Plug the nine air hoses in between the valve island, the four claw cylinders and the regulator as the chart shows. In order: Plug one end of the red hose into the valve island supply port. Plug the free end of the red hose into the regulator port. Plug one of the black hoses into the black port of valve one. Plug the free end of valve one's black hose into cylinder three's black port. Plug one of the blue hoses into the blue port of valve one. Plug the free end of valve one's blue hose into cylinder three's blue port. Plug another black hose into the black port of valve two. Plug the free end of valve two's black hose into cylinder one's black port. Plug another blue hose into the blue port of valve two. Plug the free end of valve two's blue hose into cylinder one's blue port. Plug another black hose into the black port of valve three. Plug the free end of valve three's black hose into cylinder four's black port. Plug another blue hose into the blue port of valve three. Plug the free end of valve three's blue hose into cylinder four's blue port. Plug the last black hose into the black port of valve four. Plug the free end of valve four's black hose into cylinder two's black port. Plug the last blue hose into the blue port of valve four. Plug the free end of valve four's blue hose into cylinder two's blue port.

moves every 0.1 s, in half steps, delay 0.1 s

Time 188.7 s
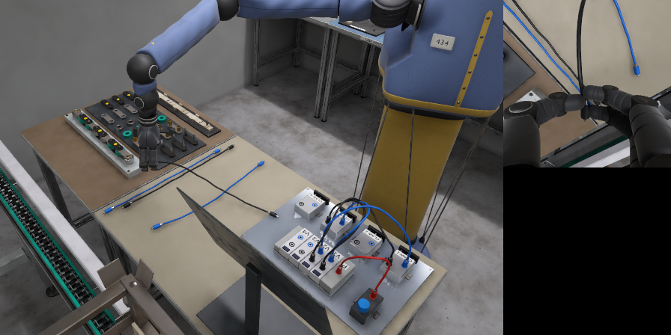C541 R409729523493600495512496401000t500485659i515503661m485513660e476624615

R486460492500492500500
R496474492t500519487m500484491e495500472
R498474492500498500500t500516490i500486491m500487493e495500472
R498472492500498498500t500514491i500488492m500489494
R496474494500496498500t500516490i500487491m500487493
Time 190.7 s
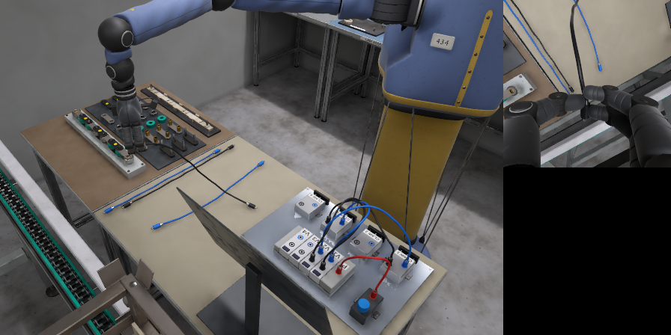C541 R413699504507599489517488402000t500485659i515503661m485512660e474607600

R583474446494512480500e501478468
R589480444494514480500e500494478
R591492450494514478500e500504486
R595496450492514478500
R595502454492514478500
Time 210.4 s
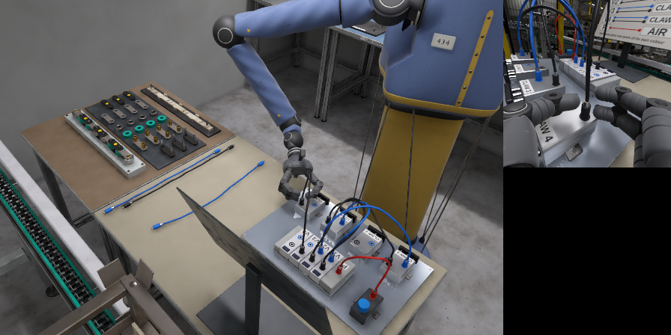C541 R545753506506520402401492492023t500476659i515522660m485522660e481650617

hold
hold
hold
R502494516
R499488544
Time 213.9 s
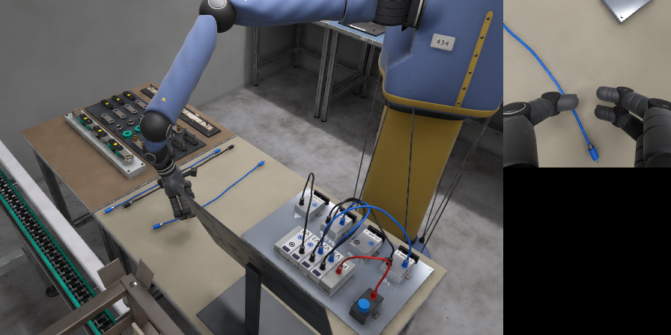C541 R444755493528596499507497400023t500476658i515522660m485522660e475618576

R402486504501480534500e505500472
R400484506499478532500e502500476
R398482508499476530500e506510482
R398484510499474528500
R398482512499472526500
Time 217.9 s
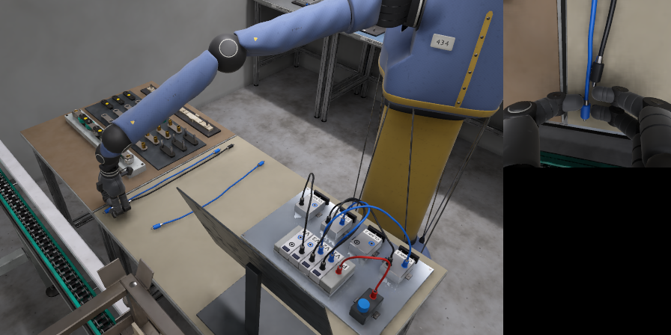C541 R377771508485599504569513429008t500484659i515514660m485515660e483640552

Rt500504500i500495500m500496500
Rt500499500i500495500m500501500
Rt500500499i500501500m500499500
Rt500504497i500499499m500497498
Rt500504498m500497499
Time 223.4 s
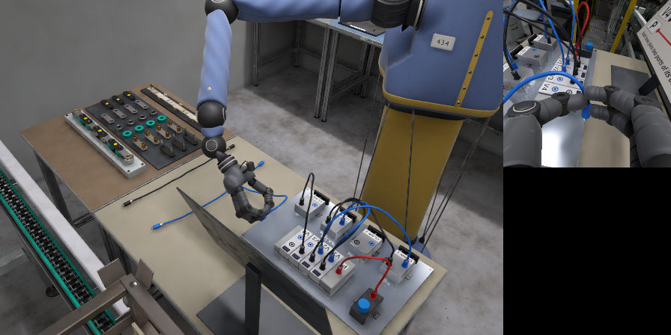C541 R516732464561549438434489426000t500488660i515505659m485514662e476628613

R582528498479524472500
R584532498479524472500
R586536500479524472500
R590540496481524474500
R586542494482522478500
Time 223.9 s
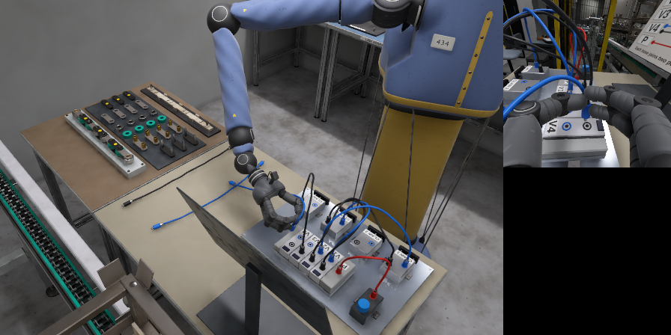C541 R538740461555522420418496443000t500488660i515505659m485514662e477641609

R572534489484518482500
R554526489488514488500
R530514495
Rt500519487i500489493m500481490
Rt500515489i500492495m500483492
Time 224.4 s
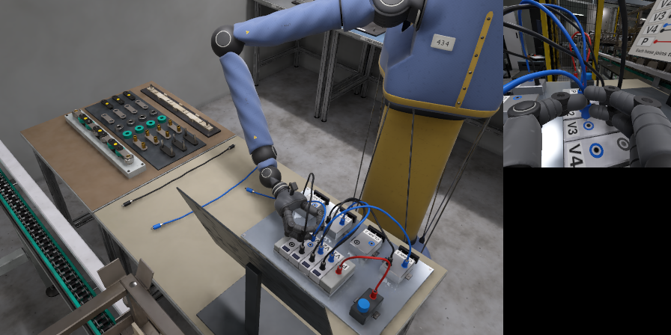C541 R549745459549510413413499451000t500488660i515505659m485514662e480654604

Rt500512491i500494496m500486493
Rt500512492i500495497m500487493
hold
R502498500
R502500498
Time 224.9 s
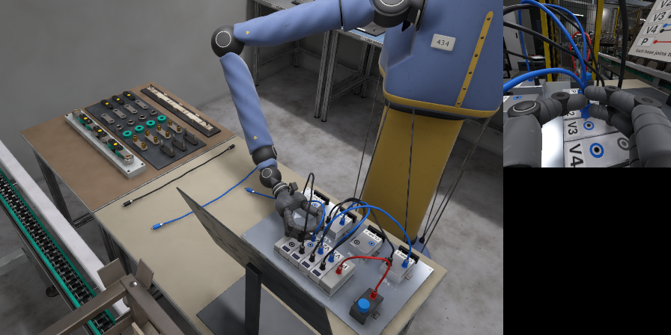C541 R549746459549510413413499451000t500488661i515505659m485513662e480654604

hold
hold
hold
R496494500500500496500
R492494498500500494500
R494502498
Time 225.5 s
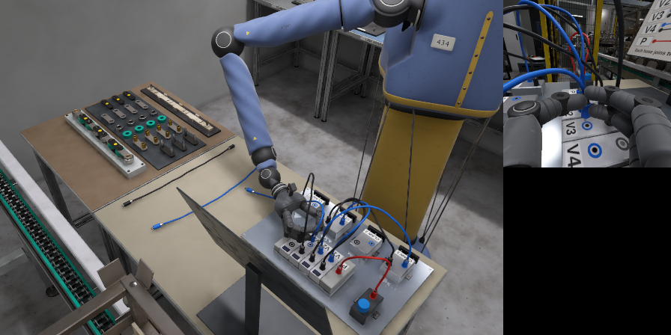C541 R548745458549509413413501451000t500488661i515505659m485513662e480655603

R500508500
R502510500
R502512500
R502512502
R502514504e502506490
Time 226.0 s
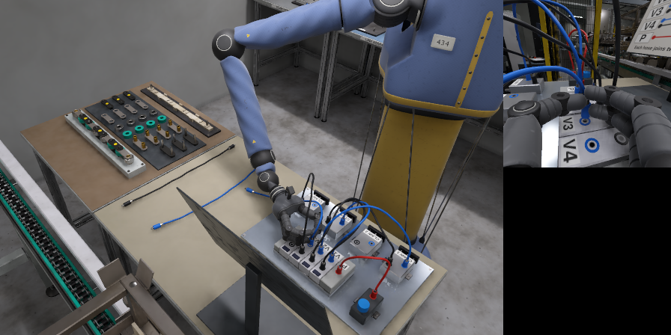C541 R547749458549509413413502451000t500488661i515505659m485513662e481657602

R502518504t500514490i500493495m500485492
R500522504t500516488i500491494m500484491
R498528508t500518487i500489493m500482490
R498532508t500520485i500488492m500481489
R498526506t500522484i500487492m500479488
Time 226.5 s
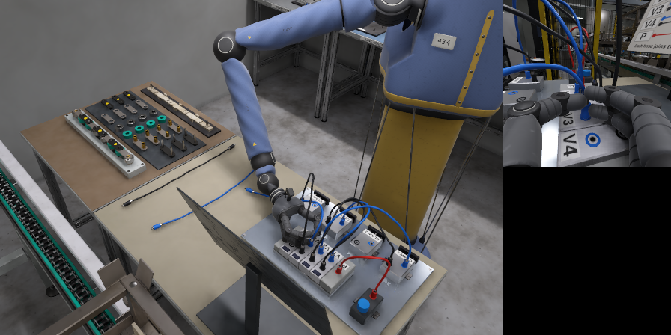C541 R547750458549508413413501451000t500488661i515505659m485513662e482659600

Rt500523483i500486491m500478487
hold
hold
R502508502
R504494500
R504490500
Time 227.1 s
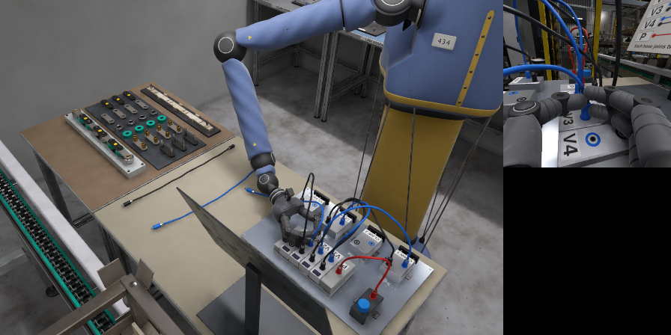C541 R547750458549508413413502451000t500488661i515504659m485513662e481658601

hold
hold
Rt500520484i500489492m500481488
Rt500508491i500500497m500491493
Rt500494498i500513500m500504497
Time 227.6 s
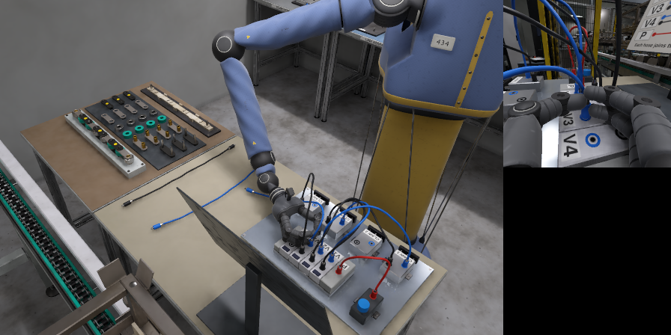C541 R547750458549509413413502451000t500488661i515505659m485513662e481657601

Rt500488500i500516501m500509498
Rt500488501i500516502m500510499
Rt500493500i500508501m500507500
Rm500502500
Rt500501499
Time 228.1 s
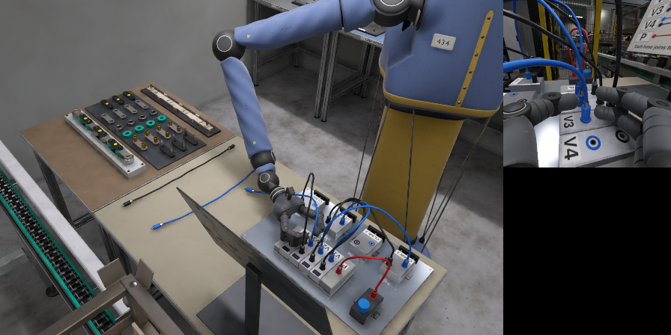C541 R548749458549509413413502451023t500476660i515522660m485522660e481657601

Ri500499500
hold
R496496514
R481494538
R471490549506496502500
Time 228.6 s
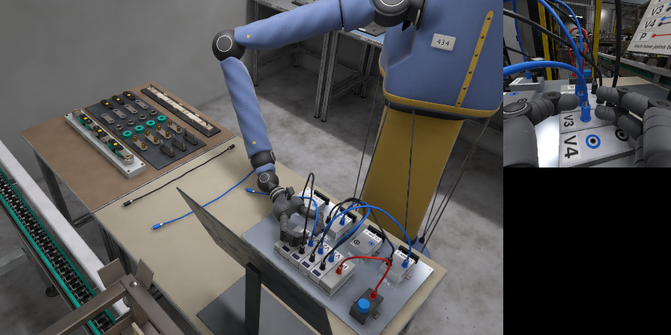C541 R547749459549509413413502451022t500477659i515522660m485522660e481657602

R471488541514484508500
R471484527518476512500
R468484519524476514500
R466482517526476515500
R464480519528476517500
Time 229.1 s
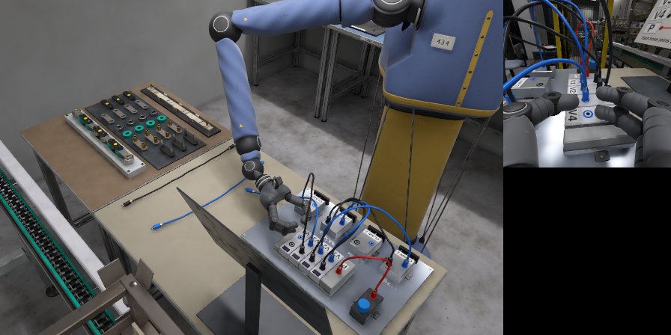C541 R537747469560527424421503438022t500477659i515521660m485522660e477639612

R462482523530478519500
R461484525530478519500
R461484529530480521500
R461486531532482523500
R463488533532484523500
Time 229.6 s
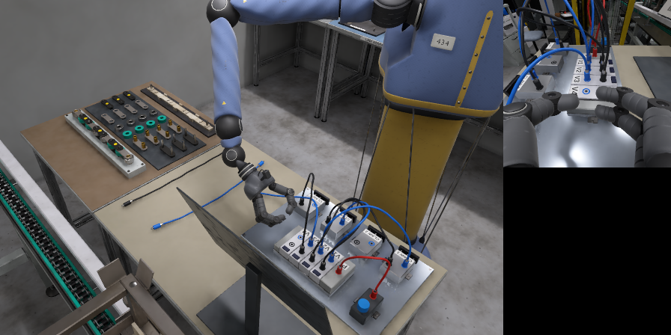C541 R526745477565554446432509427022t500477659i515521660m485522660e476629615

R465490535530484523500
R465492539530486525500e494484476
R467494543532486525500
R467494547529488527500
R467498551529488529500
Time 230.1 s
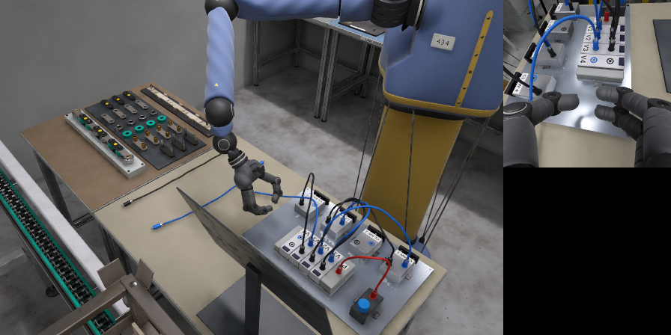C541 R517744487557576469438515423022t500477659i515521660m485522660e476625612

R469500555527488529500
R471504559525488531500
R471508565525490533500
R471510571523490532500
R470512579517488534500
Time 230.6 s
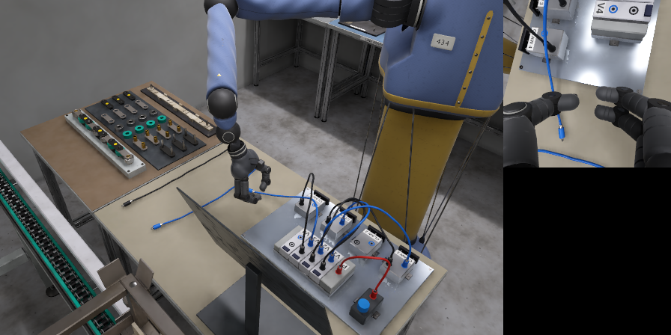C541 R506746506534594495441517421022t500477659i515521660m485522660e475623611

R468516589511486534500
R468516595505486532500
R470516595497484526500
R474512581494486518500
R479504562492490512500
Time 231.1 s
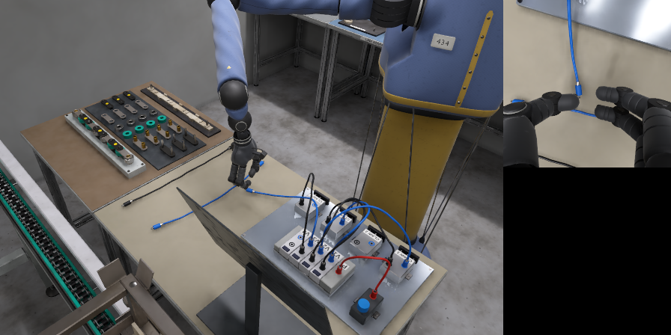C541 R496752531508600502448505415022t500477659i515521660m485522660e478619628

R487498538494494506500
R496498516
hold
hold
hold
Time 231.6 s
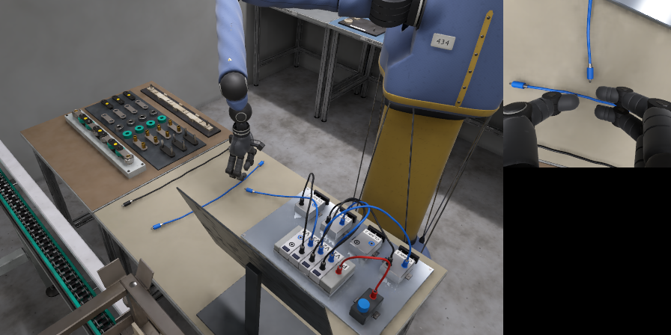C541 R493752537504600498451500413022t500477659i515521660m485522660e480617634

hold
hold
R502494504
hold
hold
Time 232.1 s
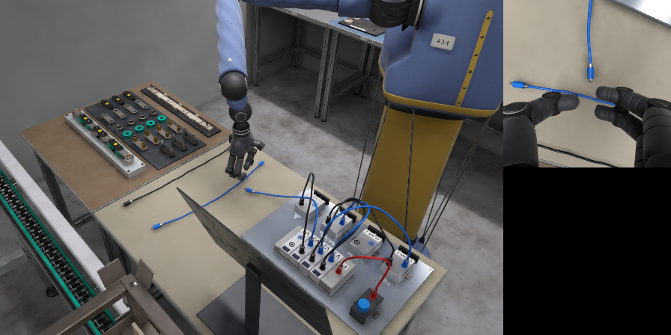C541 R493752538504600498451500413022t500477659i515521660m485522660e480616635

hold
R516514492500496504500
R530530483502492508500
R543544475504490510500
R547550473504490510500
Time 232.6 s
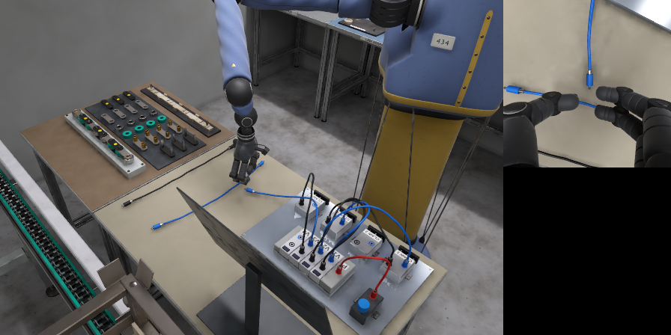C541 R497757535500600499455500411022t500477659i515521660m485522660e479618630

R536550479504492510500
R524548488502494506500e493520448
R512538496e497510470
R504526500500500502500
R504514504
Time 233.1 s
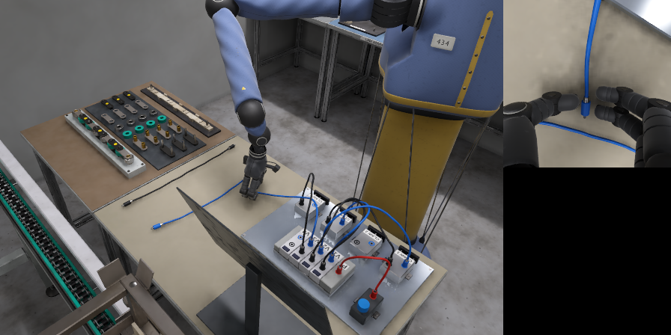C541 R503771531495600502459500409022t500477659i515521660m485522660e476626614

hold
R502496500
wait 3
Rt500505500i500495500m500495500
hold
Ri500495500m500495500
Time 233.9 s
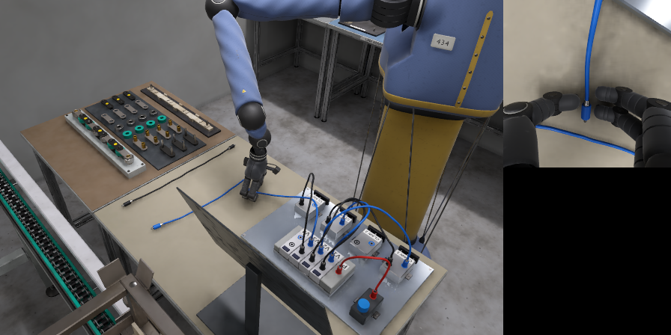C541 R503771531495600502459500409015t500481659i515518660m485519660e476626614

Rt500503500i500495500m500495500
Rt500503500i500495500m500495500
Rt500503500i500495500m500495500
Rt500504500i500495500m500495500
Rt500499500i500495500m500501500
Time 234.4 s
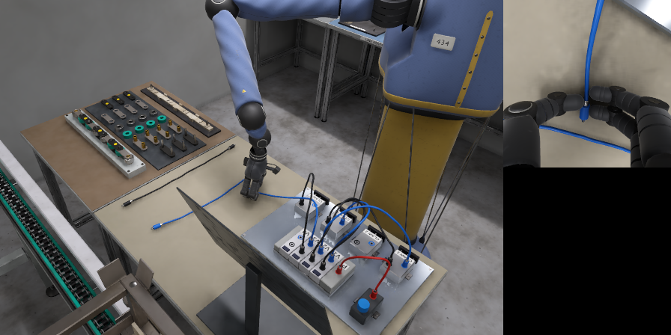C541 R503771531495600502459500409006t500484659i515512660m485513660e476626614

Ri500495500m500501500
Ri500495500
Ri500495500
Rt500505498i500497498m500497498
hold
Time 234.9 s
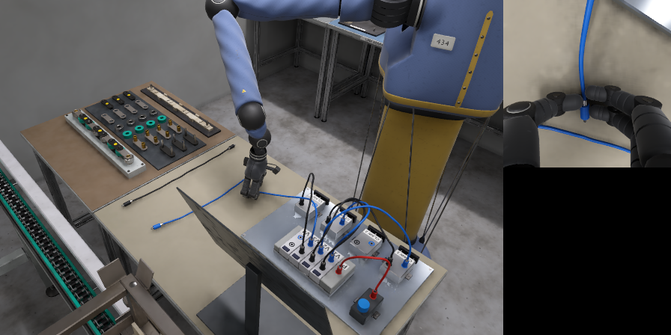C541 R503771531495600502459500409005t500483659i515506661m485514660e476626614

Rm500497499
hold
hold
R502474500500498498500m500497499
R504452500500498492500
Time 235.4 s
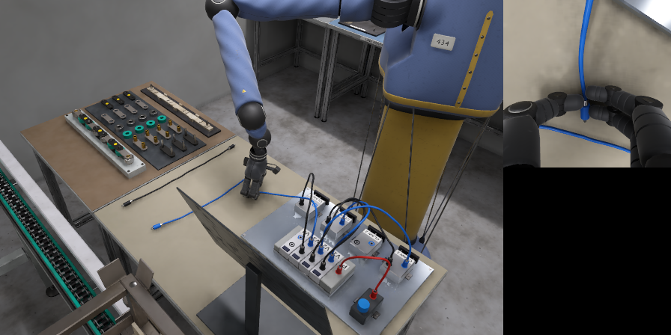C541 R503769531495600502460500408003t500484659i515507660m485513660e476625615

R510452494500498480500t500504498
R516464488503496468500i500497498m500496498
R524470480505496462500t500505497i500496498
R528472477503498462500t500506497
R533474475501502462500i500495498m500495498
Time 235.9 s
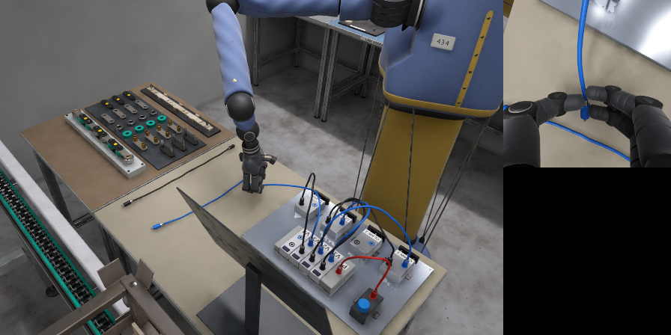C541 R508760527519598504464511407003t500485659i515506660m485513660e476623617

R536474479501504462500
R538476481499504462500t500503498i500497498m500497499
R536478483497508462500
R536480485497510462500
R536482487495510462500t500504498
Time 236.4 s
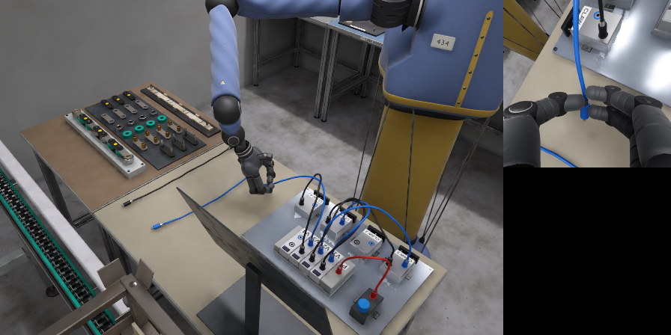C541 R518754521551586501465522409002t500485659i515506660m485512660e476624615

R536484487491514464500
R536484489491516466500
R534484493489516466500
R532486495487518468500
R532488495485522470500
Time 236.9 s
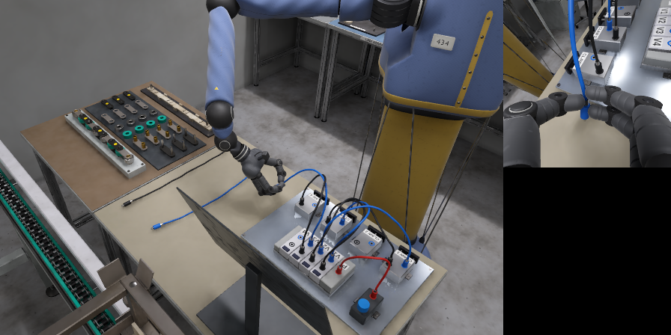C541 R529749517577562485461526412002t500485659i515506660m485512660e477625620

R534490497485522472500
R532490499483524474500
R530490499480526476500
R528490501480528478500
R528490501480530480500
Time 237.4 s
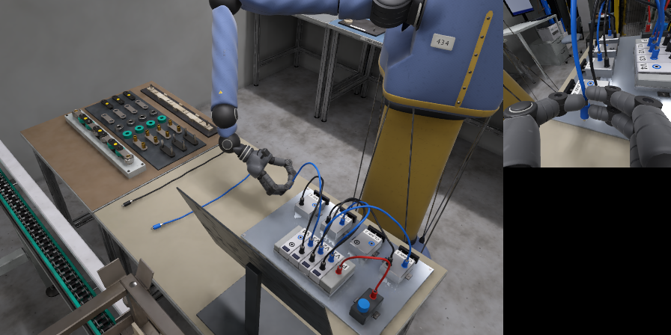C541 R537746515583539460449524417002t500485659i515506660m485512660e479624628

R528490501480530482500
R528492501478532484500
R528492503478534486500
R526492503480534488500
R524492500482536490500
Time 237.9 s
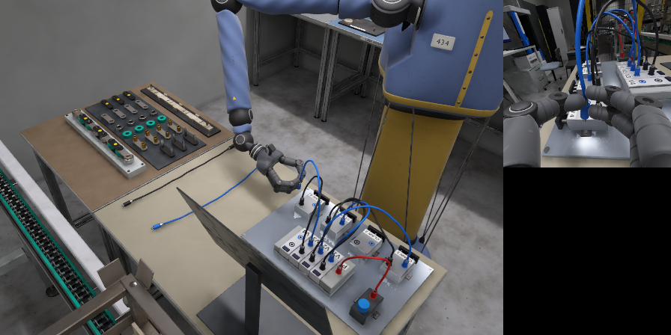C541 R543744514573520435432518429002t500485659i515506660m485512660e479625631

R524492500482536492500
R522492500482538494500e499544474
R522494498484538496500
R520494496486538498500
R522496498488538498500
